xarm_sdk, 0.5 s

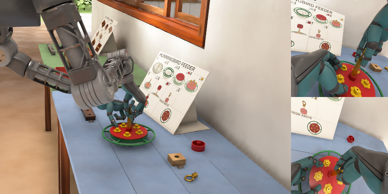R 429 -70 113, -20 17 -96, 76 -59 -27, 2, tips 9 37 123, 26 57 125, 6 51 124, -10 43 56. L 432 -16 56, 2 -78 -63, -99 5 -10, 52, tips 16 -14 124, 24 -80 125, 6 -80 125, -10 -40 66. Base. Camera -281 -1199 640, 54 78 -32, 83 -55 6
right.set_servo_cartesian([428.5, -69.5, 112.8, -164.5, -0.7, 51.8])
right.set_gripper_position(17)
right.move_thumb(9.4, 37.1, 123.1)
right.move_index(25.5, 56.8, 125.3)
right.move_middle(6.0, 51.3, 123.5)
right.move_ring(-9.9, 42.9, 55.9)
left.set_servo_cartesian([431.7, -16.3, 55.7, -171.4, -50.4, -99.6])
left.set_gripper_position(458)
left.move_thumb(15.8, -13.6, 124.5)
left.move_index(23.8, -80.3, 125.1)
left.move_middle(6.2, -80.3, 125.3)
left.move_ring(-10.1, -40.3, 65.9)
base.move(0.0, 0.0, 0.0)

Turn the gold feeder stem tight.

right.set_servo_cartesian([427.0, -69.8, 116.5, -164.5, -0.5, 49.1])
right.set_gripper_position(37)
right.move_thumb(9.7, 34.9, 122.9)
right.move_index(24.6, 59.5, 125.2)
right.move_middle(6.0, 53.4, 123.3)
right.move_ring(-9.8, 42.5, 56.2)
left.set_servo_cartesian([425.0, -16.3, 43.5, -172.8, -49.8, -98.6])
left.set_gripper_position(488)
left.move_thumb(7.8, -10.7, 123.5)
left.move_index(23.8, -80.7, 125.1)
left.move_middle(3.2, -81.3, 127.1)
left.move_ring(-10.1, -40.8, 65.6)
base.move(0.0, 0.1, 0.0)
